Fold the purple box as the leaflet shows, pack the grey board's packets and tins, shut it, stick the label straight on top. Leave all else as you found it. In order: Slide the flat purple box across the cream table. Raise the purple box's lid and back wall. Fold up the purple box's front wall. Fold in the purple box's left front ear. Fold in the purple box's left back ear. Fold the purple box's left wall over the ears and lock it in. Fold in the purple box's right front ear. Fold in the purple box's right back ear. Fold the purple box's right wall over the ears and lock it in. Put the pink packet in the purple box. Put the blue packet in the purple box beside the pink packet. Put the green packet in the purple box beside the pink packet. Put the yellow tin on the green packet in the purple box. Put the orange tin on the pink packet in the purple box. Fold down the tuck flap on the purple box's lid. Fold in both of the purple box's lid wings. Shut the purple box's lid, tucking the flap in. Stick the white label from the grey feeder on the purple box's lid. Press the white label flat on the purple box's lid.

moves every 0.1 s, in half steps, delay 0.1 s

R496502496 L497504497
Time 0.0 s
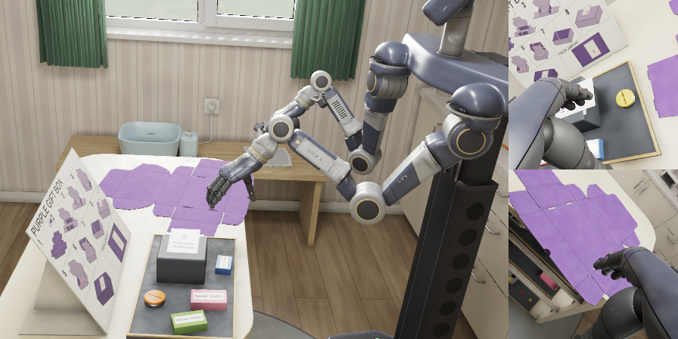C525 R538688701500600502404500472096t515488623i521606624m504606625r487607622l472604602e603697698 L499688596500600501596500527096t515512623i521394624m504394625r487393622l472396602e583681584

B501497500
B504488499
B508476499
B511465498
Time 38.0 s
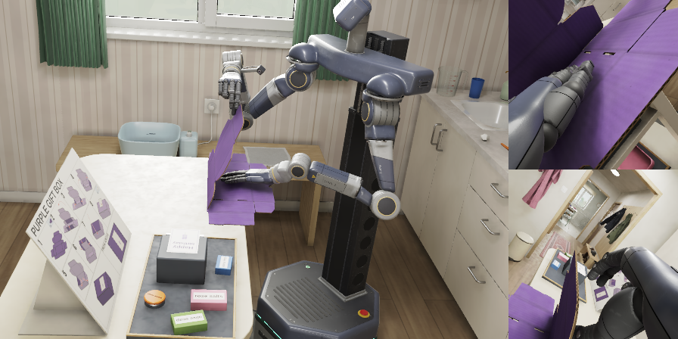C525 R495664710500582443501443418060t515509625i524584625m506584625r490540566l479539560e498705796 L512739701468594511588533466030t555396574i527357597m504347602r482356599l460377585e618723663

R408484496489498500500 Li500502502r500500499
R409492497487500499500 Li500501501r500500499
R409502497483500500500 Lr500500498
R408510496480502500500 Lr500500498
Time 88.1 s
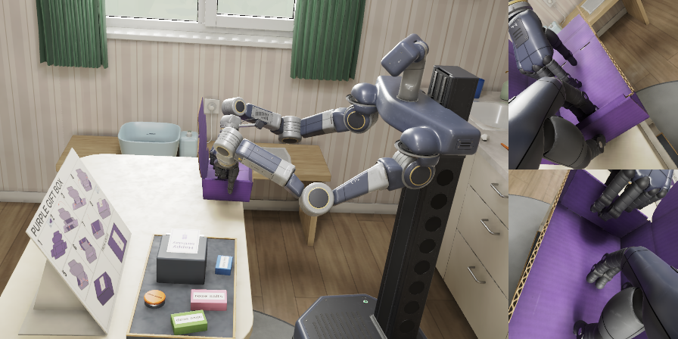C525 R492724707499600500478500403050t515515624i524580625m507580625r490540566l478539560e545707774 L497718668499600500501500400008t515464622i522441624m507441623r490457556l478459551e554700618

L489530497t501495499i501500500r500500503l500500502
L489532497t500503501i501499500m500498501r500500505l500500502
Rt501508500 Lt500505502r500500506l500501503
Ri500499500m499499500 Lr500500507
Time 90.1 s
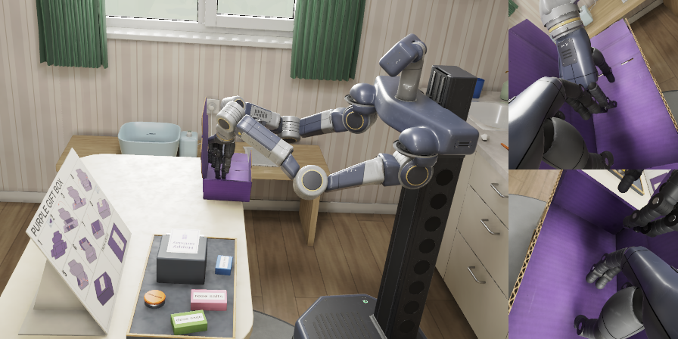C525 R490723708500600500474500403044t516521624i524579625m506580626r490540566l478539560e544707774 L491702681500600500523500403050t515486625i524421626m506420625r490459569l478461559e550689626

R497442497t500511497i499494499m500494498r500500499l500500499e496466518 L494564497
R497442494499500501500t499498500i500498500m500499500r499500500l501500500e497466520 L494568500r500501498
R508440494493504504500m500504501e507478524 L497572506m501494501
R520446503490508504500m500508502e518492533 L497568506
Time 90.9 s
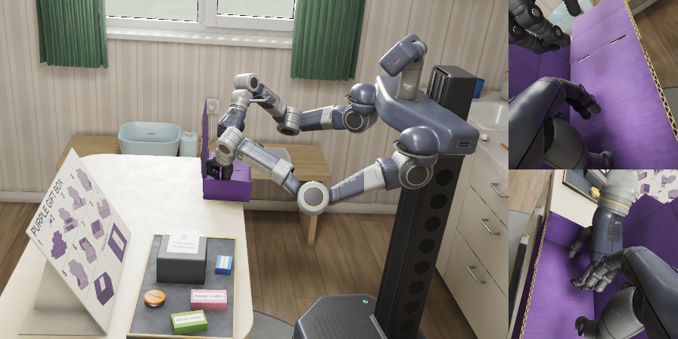C525 R498700710495599491466490406040t514520624i523574625m506575625r490540566l479539560e546701780 L490724684500600500528500404051t515486625i524421626m506420625r490460566l478461559e554703625

R537498511484512504500 L494530497
R537502511484512504500 L493538496t500499500
R535504510486512506500e559540528 L493540496i500499500
R534502511484512507500
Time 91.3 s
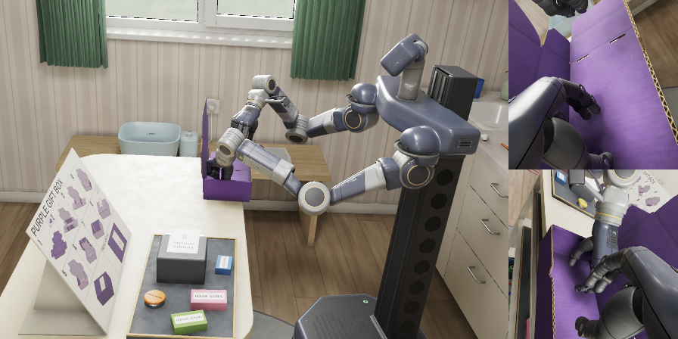C525 R507698713488597480458477412040t514519624i523574625m506574626r491540566l479539560e555711784 L490724684499600500528500404051t515487624i524422625m506421625r490460566l478461559e554703625

R534502511483512506500
R535500510484512504500 Lt501497500i500498500
R537500511486512506500
R533502510486512506500
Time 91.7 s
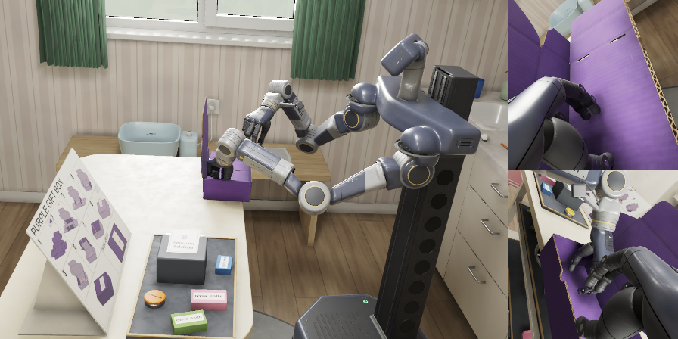C525 R516698715481593470452464420040t514519624i523574625m506574626r491540566l479539560e567721786 L490724684499600500528500404051t515487624i524422625m506421625r490460566l478461559e554702626

R517502506 Li500498501m501499501
R500502500497502500500 Lt501496501
R493502499 Li500497501
hold
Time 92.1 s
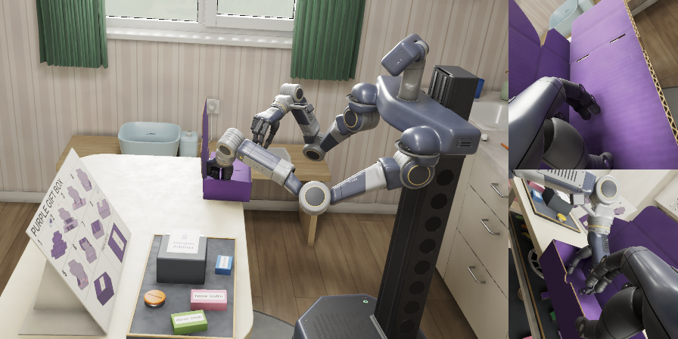C525 R522698717476591465448457426040t514519624i523574625m506574626r491540566l479539560e574727784 L490724684499600500528501404051t515487624i524422625m506421625r490460566l478461559e554703626

Li499497500
Lt501496500
R494504500
R493504501
hold
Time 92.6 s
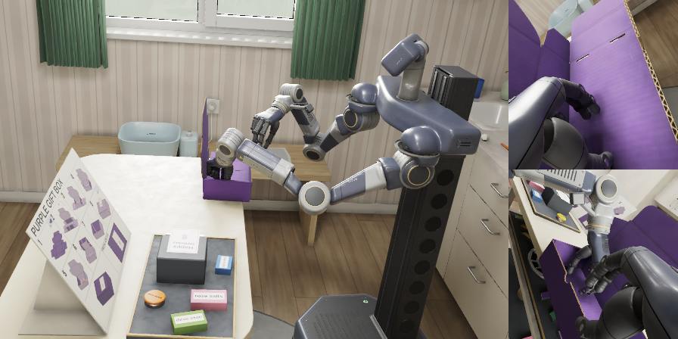C525 R522698717476591465448458426040t514519624i523574625m506574626r491540566l479539560e574727784 L490724684499600500528500404051t515486624i524421625m507420625r490460566l478461559e554702626

hold
R493504499 Lt501495500
hold
R484522499493500504500
R469556497483502511500 Lm500500501
R463570514479510516500
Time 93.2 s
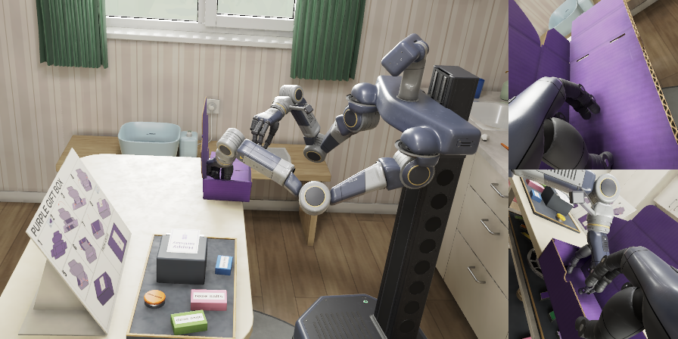C525 R521700717475590463449455426040t514519624i523574625m506574626r491540566l479539560e576729782 L490724684499600500528500404051t515486624i524421625m507420625r490460566l478461559e554703626

R467558544483520511500e599566426
R479544566492528506500e582542441
R487532578499534501500 Li500498501
R482520561500526500500 Lt501494501
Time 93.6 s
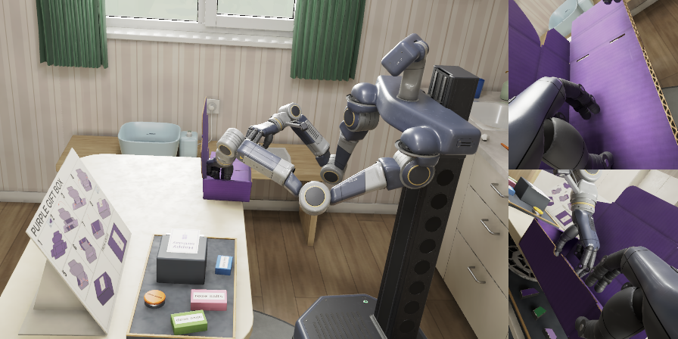C525 R515712725461582457444442440040t514519624i523574625m506574626r491540566l479539560e593743767 L490724684499600500528500404051t515486624i523421625m506420625r490460566l478461559e554703626

R467510527
R458506506501498499500
R455504497501492499500 Li501498500
R452504492500486500500
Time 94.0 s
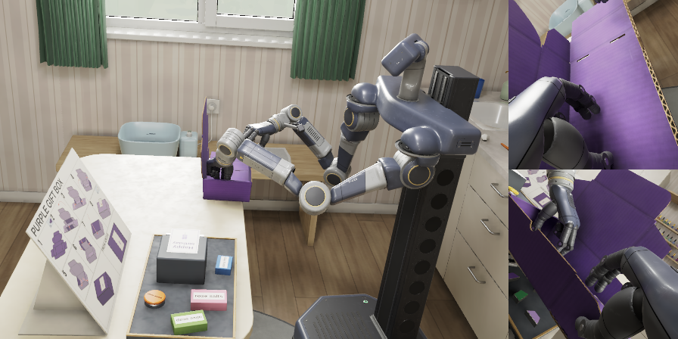C525 R510714733457582462439443446040t515519624i523574625m506574626r491540566l479539560e594744767 L490724684499600500528500404050t515486625i523421626m506420626r490460566l478461559e554702626

R449504483500484500500 Lt501495500
R452504472500482500500 Lm500501500
R458504458499480499500 Lt501494499i501498499
R469504449497482500500
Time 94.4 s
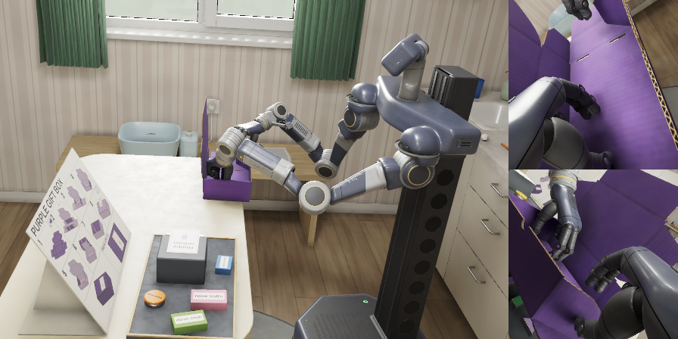C525 R501714730462582457445443439041t515518624i523574625m506574626r491540566l479539560e585739774 L490724684499600500528500404051t515486625i524421626m507421626r490460566l478461559e554702626

R483504446499482501500e489494506 Lm499500500
R493504451500484500500t500502500 Li500498500
R500504458500486500500
R506504466500488500500 Lt501493500i500499501
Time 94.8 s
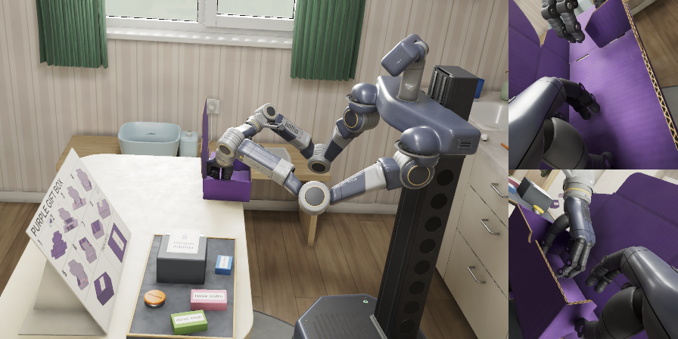C525 R497714719468582452454443432041t514518624i523574625m506574626r491540566l479539560e578735775 L490724684499600500528500404052t515487624i524419625m506421625r490460566l478461559e554703626

R508504475500492500500 Li500500501
R499504496499498499500t501502500
R483506523499508499500
R482506552500518500500 Lt501493500i499500500
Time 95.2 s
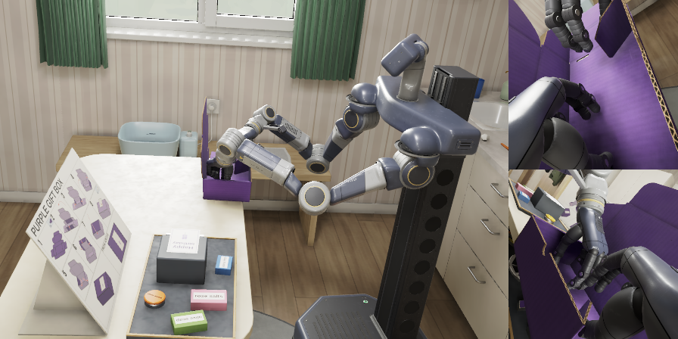C525 R500714714471582450459443429040t514519624i523574625m506574626r491540566l479539560e576735775 L490724684499600500528500404052t515486624i524419625m506420625r490460566l478461559e554703626

R496504578500524500500 Li499501500
R503504568500520500500t501500500 Lt501492500
R499504533t500499500
hold
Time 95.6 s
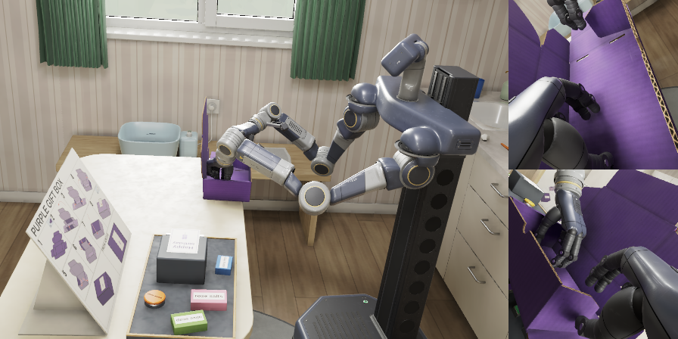C525 R499714728464582455449442436039t515520624i523574625m506574626r491540566l479539560e583738774 L490724684499600500528500404052t514486624i524420625m506421625r490460566l478461559e554703626

Li500502501m501500501
hold
hold
R482502516497510489500e513494516 Li499502500
